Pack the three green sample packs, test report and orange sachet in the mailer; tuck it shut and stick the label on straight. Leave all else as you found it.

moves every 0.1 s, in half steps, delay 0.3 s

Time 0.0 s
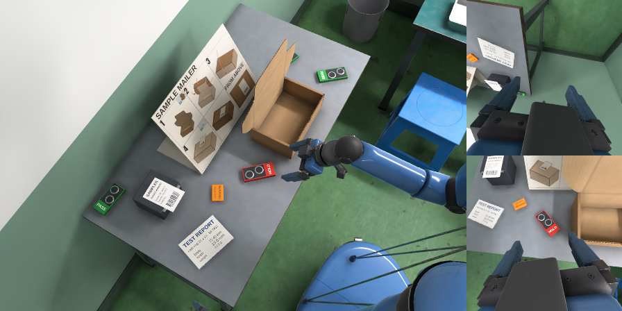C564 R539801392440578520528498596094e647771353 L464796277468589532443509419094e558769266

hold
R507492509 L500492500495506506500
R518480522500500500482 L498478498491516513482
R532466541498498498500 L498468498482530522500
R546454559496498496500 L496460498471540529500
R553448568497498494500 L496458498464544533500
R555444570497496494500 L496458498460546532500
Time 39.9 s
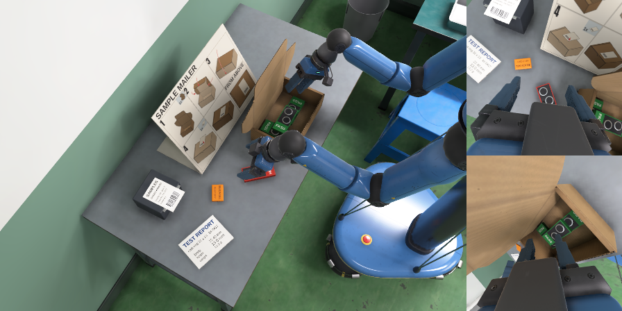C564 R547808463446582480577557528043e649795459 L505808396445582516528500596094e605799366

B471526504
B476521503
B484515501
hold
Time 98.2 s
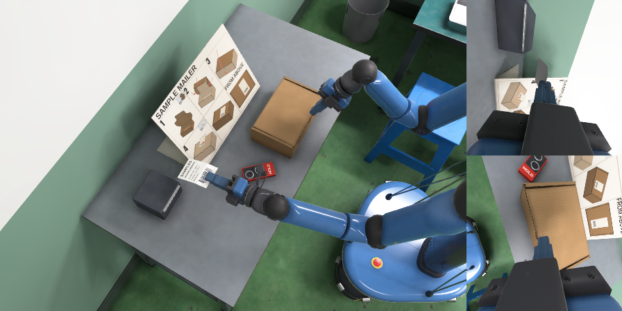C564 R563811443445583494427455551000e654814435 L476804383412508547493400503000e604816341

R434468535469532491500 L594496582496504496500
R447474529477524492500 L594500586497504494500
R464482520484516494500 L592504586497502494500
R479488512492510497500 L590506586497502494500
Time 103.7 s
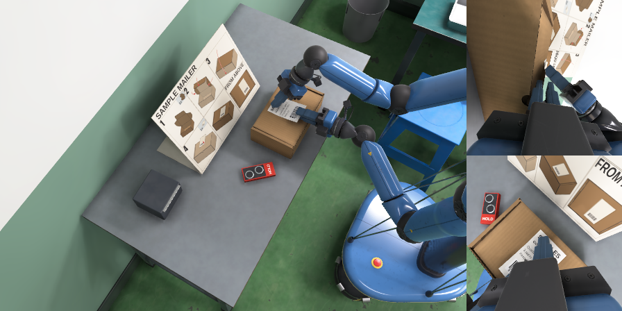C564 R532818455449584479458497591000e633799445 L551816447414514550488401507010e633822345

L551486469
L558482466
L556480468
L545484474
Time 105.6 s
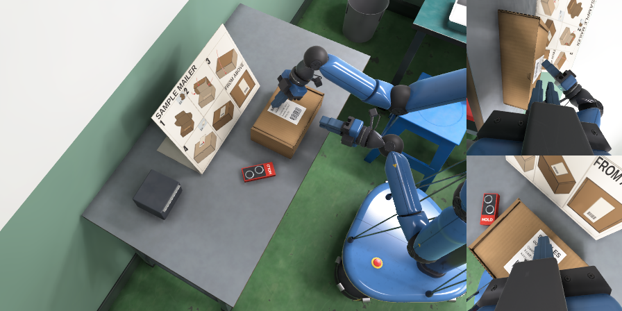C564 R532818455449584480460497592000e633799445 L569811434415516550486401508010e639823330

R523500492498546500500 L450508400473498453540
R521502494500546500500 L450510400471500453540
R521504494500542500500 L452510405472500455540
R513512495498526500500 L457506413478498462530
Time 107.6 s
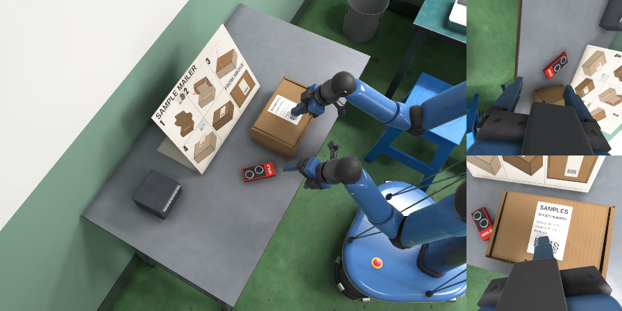C564 R548819447446583509516499599000e648811433 L545814386449582528428442539084e625822342

R500500502500506500500
R500508502
R500516500
R500512500
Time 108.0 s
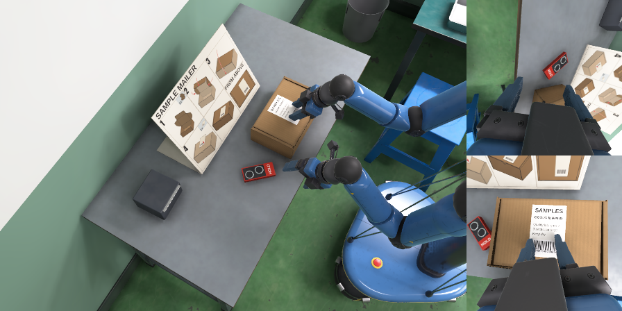C564 R548818448448584516529499596042e647811432 L545814386449582528428442539084e625822342

hold
R496504502
R487496507
R466494521
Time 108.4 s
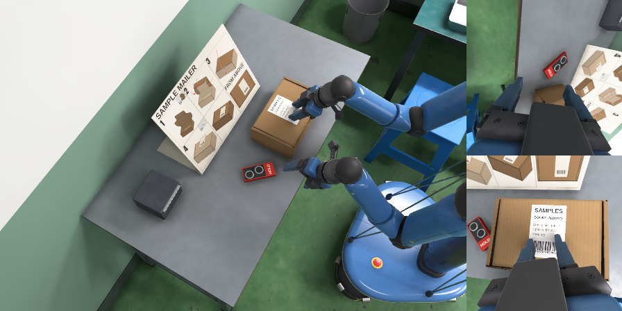C564 R548819448446583517529499596042e647811432 L545814386449582528428442539084e625822342

R453496529
R470506519
R491512505
R500512500
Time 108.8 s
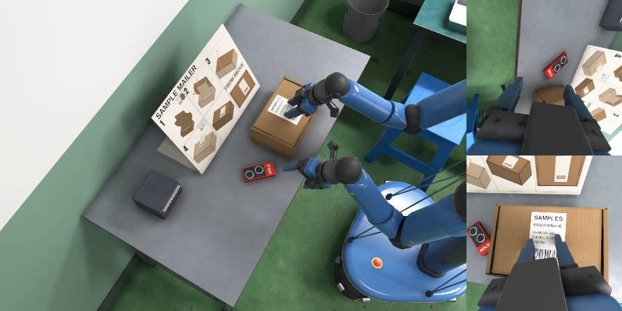C564 R544818450447583516529499596042e644809433 L545814386450582528428442539084e625822342

hold
R496504502
R489496507
R468494519
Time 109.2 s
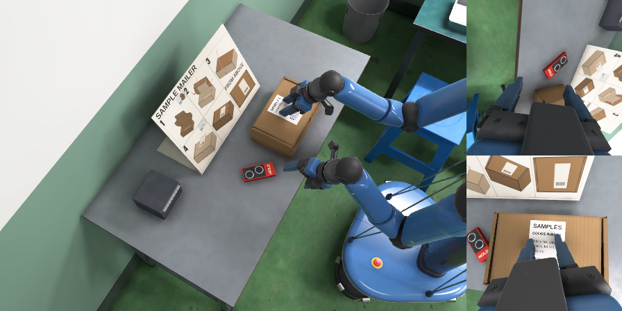C564 R540818453447583517529499596042e641807434 L545814386449582528428442539084e625822342

R453496527
R468504519
R491512505
R500512500
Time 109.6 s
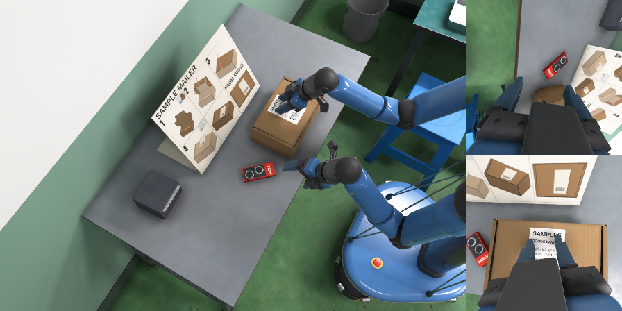C564 R536818455447583516529499596042e638805435 L545814386450582528428442539084e625822342

hold
hold
hold
hold
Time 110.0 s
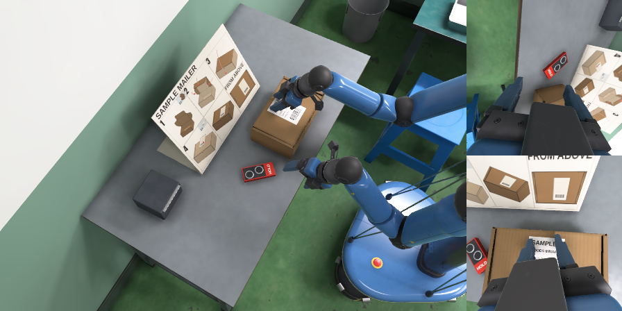C564 R532818457447583517529499596042e635802436 L545814386449582528428442539084e625822342

R502492500
R504472504498500498503
R515452528500504500500
R534450556500508500540
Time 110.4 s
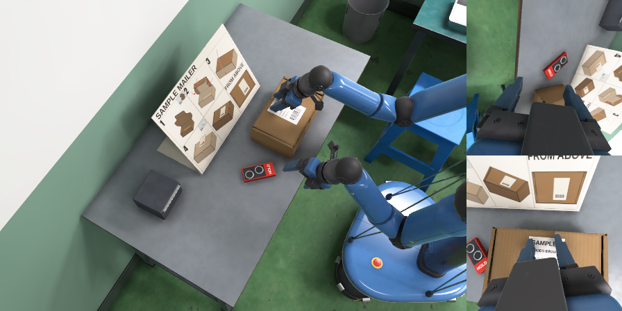C564 R532818457447583517529499596042e635802436 L545814386449582528428442539084e625822342

R548464577500512502540
R553480590500514502540
R555492594500514500528
R555496594500514500500
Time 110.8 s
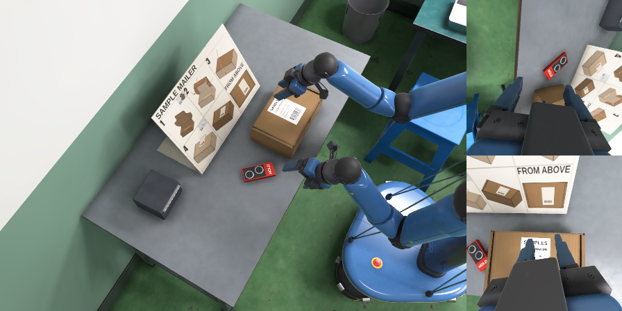C564 R536810464448583518532500595043e634801439 L545814386450582528428442539084e625822342

R553500592500516502500
R551500588500514502500
R547498575502512500500
R538498562502508500500
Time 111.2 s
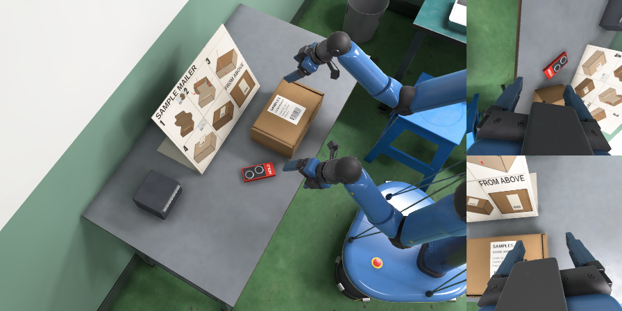C564 R549807487449583524543500590085e640804447 L545814386450582528428442539084e625822342

R527500547500506500500
R517500532500504500500
R509500515
hold
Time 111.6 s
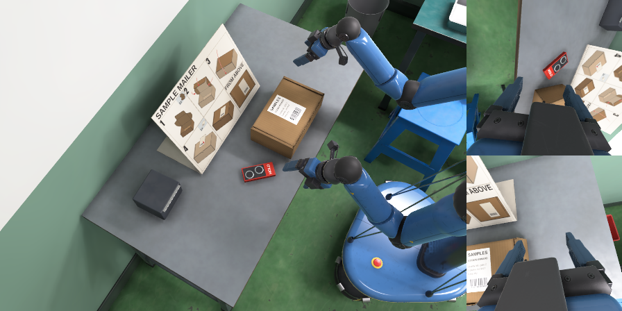C564 R559807503450582528550501587085e644805454 L545814386450582528428442539084e625822342

hold
hold
hold
hold
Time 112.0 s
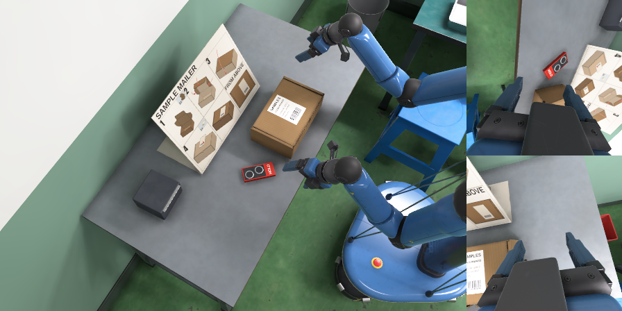C564 R560807506451582529551501586085e645805455 L545814386450582528428442539084e625822342

hold
hold
hold
hold
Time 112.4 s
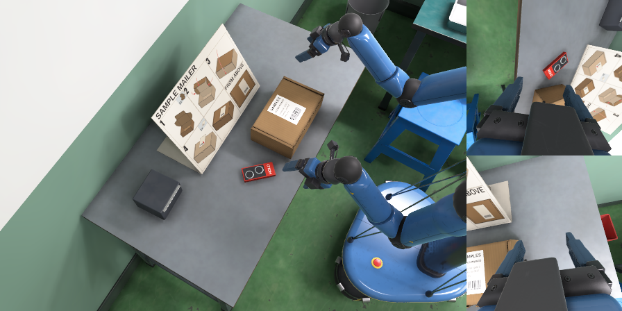C564 R560807506451582529551500586085e645805455 L545814386450582528428442539084e625822342

hold
hold
hold
hold
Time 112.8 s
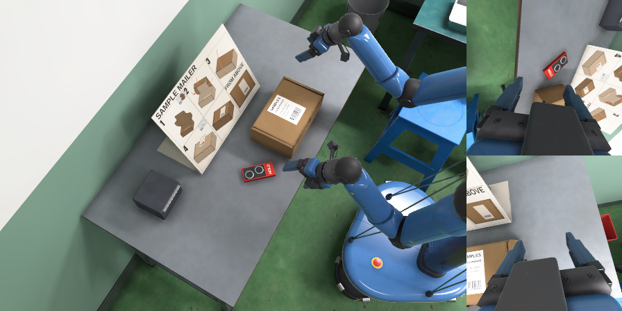C564 R560807506451582529551500586085e645805455 L545814386450582528428442539084e625822342

done
